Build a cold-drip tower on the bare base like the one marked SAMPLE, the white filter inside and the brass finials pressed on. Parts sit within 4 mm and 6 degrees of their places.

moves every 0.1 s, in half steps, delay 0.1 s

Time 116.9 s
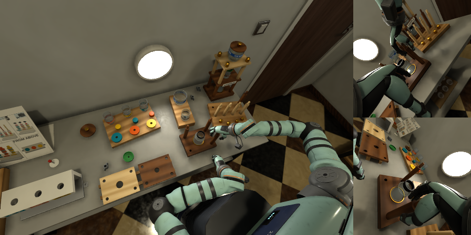C560 R569705336500600500413500549038t513514604i520565605m505565605e664662326 L564708296500600500519500402061t513511603i513411603m505463562e499673247

R499426496m500505500
R500418500500502500500
R504426527500510500500
R510440555500520500500
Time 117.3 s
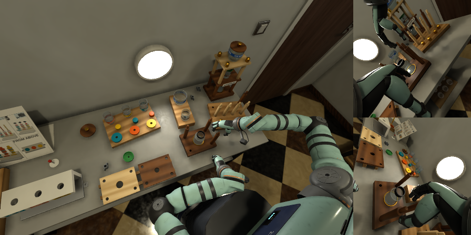C560 R570689339500600500414500552047t513510604i520569605m505569605e664652329 L564708296500600500519500402061t513511603i513411603m505463562e499673246

R515464579500528500500
R519484592500532500500
R521492596500534500500
R521494596503536500500
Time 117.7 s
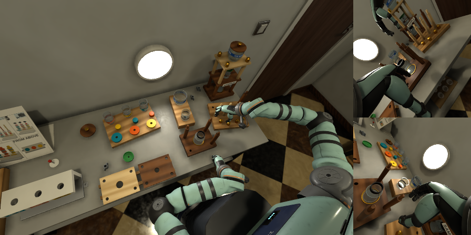C560 R574685359500600499429501570047t513510604i520569605m505570605e663648330 L564708297500600500519500402061t513511603i513411603m505463562e499673246

R525496592503536500500
R529496587503536500500
R539496583503536500500
R549496576501534499500
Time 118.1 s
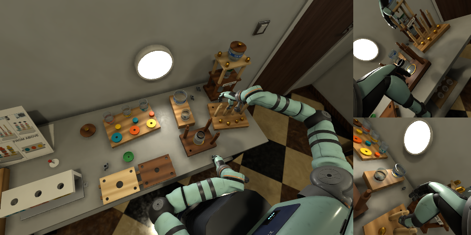C560 R581684379500600499450501587047t513510604i520569605m505570605e662647331 L564708296500600500519500402061t513511603i513411603m505463562e499673246

R557494570501536499500
R563494565503536500500
R571496559503536500500
R578496552501534499500
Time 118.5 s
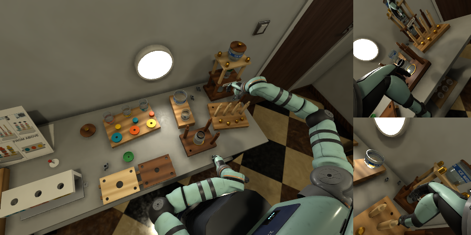C560 R595684394500600499475500597047t513510604i520569605m505570605e664645331 L564708296500600500519500402061t513511603i513411603m505463562e499673246

R585494547501534499500
R591494544501536499500
R589496543501536499500
R584500540503532500500
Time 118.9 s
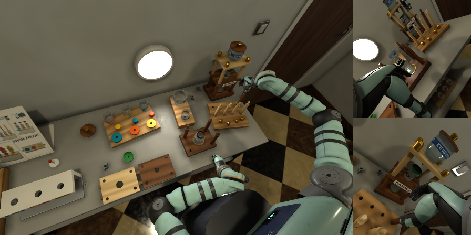C560 R616684406500600500505500600047t513510604i520569605m505570605e668642329 L564708296500600500519500402061t513511603i513411603m505463562e499673246

R564518529503524500500
R541534518501516499500
R520530508501508499500
R506520500500504500500
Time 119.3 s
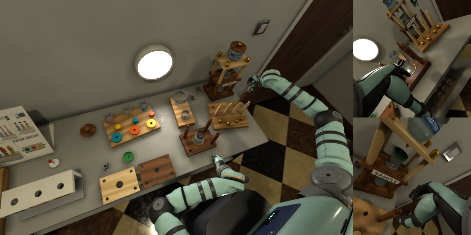C560 R624690410500600500515500599047t513510604i520569605m505570605e669644329 L564708296500600500519500402061t513511603i513411603m505463562e499673246

R500510497
R499504496
hold
hold
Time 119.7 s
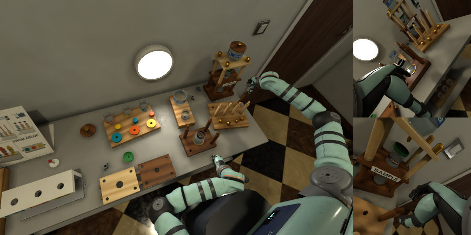C560 R624692410500600500516500599047t513510604i520569605m505570605e668645328 L564708296500600500519500402061t513511603i513411603m505463562e499673246

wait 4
R500520497t500506500i500495500m500495500
R500544497
R500556497i500495500m500495500
R500556497t500504500i500495500m500495500
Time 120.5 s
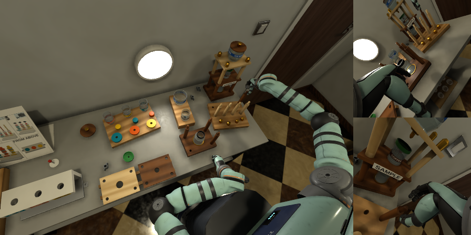C560 R624699410499600500516500599039t513514604i520565605m505566605e667649328 L564708296500600500519500402061t513511603i513411603m505463562e499673246

R500546497t500503500m500495500
R500532497t500503500i500496500m500495500
R499514496t500504500i500496500m500495500
Ri500496500m500495500
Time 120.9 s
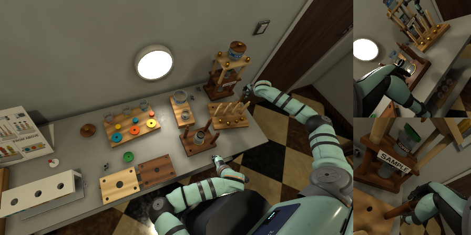C560 R624709410500600500516500599030t513517604i520560605m505560605e666653328 L564708296500600500519500402061t513511603i513411603m505463562e499673246

R500496497t500504500i500496500m500495500
Rt500504500i500496500m500495500
Rt500504500i500496500m500495500
Rt500504500i500496500m500495500
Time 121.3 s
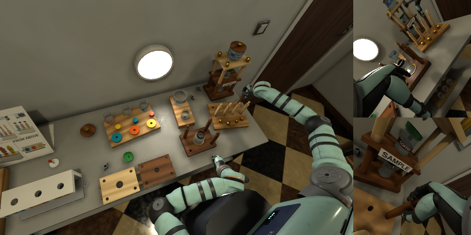C560 R624709410500600500516500599021t513522604i520556605m505554605e666653328 L564708296500600500519500402061t513511603i513411603m505463562e499673246

Rt500499500i500499500m500499500
Rt500505499i500499500m500498499
Rt501512497i499497499m500495497
Rt501517495i499495498m499493496
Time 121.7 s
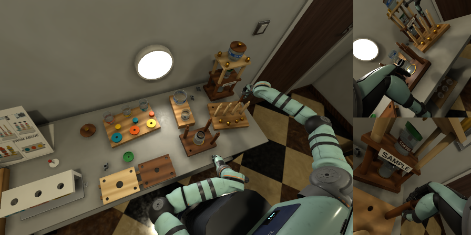C560 R624709410500600500516500599018t513523604i520553605m505553605e666653328 L564708296500600500519500402061t513511603i513411603m505463562e499673246

Rt501514495i499495498
Rt500514496i499493498m499491497
Rt500511497i499494499m500492498
Rt499508498i500496499m500493498
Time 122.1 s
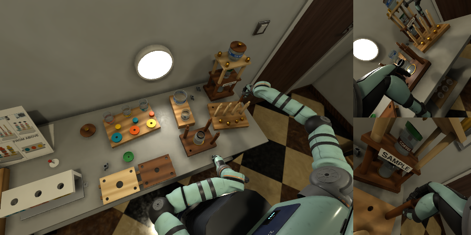C560 R624709410500600500516500599015t514525604i520553605m505552605e666653328 L564708296500600500519500402061t513511603i513411603m505463562e499673246

Rt500509498
hold
hold
hold
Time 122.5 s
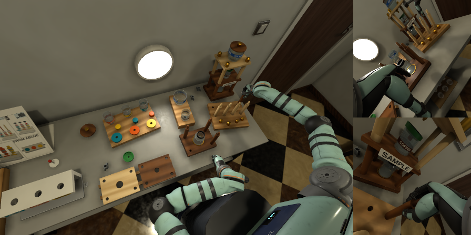C560 R624709410500600500516500599015t513524604i520552605m505552605e666653328 L564708296500600500519500402061t513511603i513411603m505463562e499673246

hold
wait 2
R500492497 L496496496t500499500i500502501
R500474497t499510497 L473496493500498500500t500494501i500511502
R500450497 L446498489500496500500t500489501
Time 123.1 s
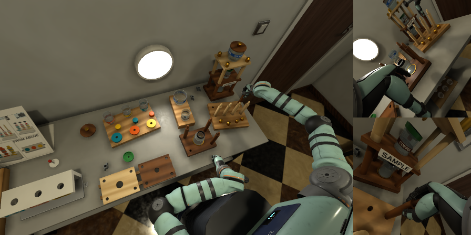C560 R625707410500600500516500599015t513524604i520552605m505552605e666652328 L561708296500600500520500402058t513509604i513413604m505463562e497673245

R499428496 L419498485501494501500t500492501i500508501
R497414494 L401496484501492501500t500494500i500504500
R499400496 L395498484500492500500t500497500i500503500
R499390496 L395498484500492500500t500493501i500507501m500500498
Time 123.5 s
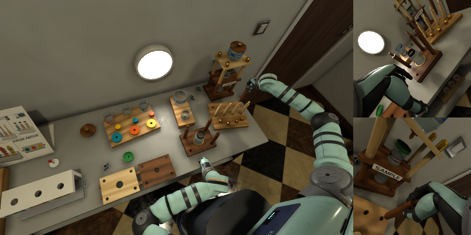C560 R624689410500600500516500599015t513524604i520552604m505552605e669644328 L541708293500600500525500403044t513500604i513423605m505463562e482669233

R494388492500498500500t499512497i499496499 L397498483500492500500t500499500i500500499m500501500e437466435
R487392485500494500500t500513496m500492497 L397498483500492500500i500498500m500500501
R471402469499488499500t500515495i499495498m500491496 L395496484500492500500m500500501
R453416451500482500500 L395496484500490500500t500501500
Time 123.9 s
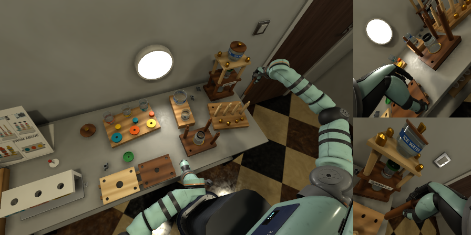C560 R621667407500600500511500599014t513525604i520552605m505552605e669635329 L518708290500600500531500405043t513498604i513423605m505464563e469662217

R439442437500476500500 L397498483499490501500
R429466427500470500500i499495499 L401498484499492501500
R424484423500468500500 L419498488501494501500
R423496421497468500500 L442498491501496501500
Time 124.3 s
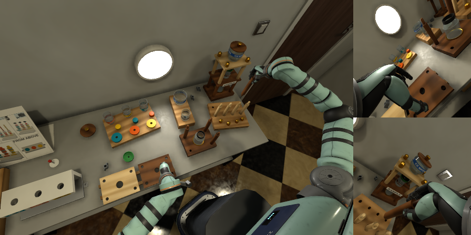C560 R606658392500600501490499600014t513525604i520552605m505552605e670631329 L497708287500600500536500407043t513499605i513422606m505463562e464655204

R420500422497468500500 L469496495
R420500422499468501500 L491496497500498500500
R422500420499468501500
R422500420499468501500
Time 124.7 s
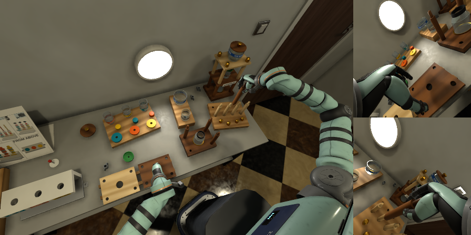C560 R589658375501600501467499594014t513525604i520552605m505552605e666633331 L493708287500600500538500407043t513499605i513422606m505463562e463654201

R422500420499468501500
R420498419499468501500
R420498422497470500500
R422498423499470499500
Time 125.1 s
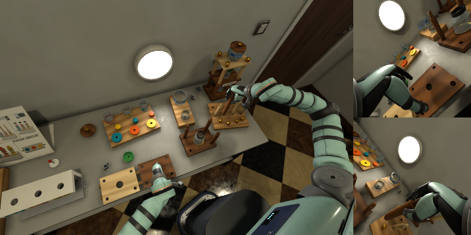C560 R569659356501600500443500582014t513525604i520552605m505552605e656635335 L493708287500600500538500407043t513499605i513422606m505463562e463654202

R423498421500468500500
R423498421499468501500e432522515
R424500420499468501500e425524511
R426504421499468501500
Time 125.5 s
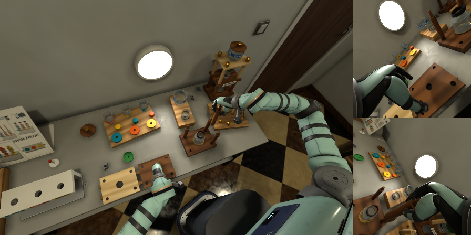C560 R554659341501600500427500568014t513525604i520552605m505552605e641638339 L493708287500600500538500407043t513499605i513422606m505463562e463654202

R427518426499470501500
R433536431499472501500
R447562445499478501500
R464584462500486500500e470576482
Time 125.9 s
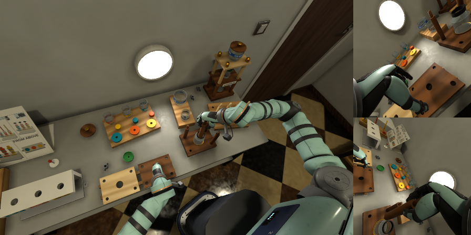C560 R539668327501600500414501552014t513525604i520552605m505552605e627646338 L493708287500600500538500407043t513499605i513422606m505463562e463654202

R483596478501492501500
R496600490500496503500
R501592496
R504576499
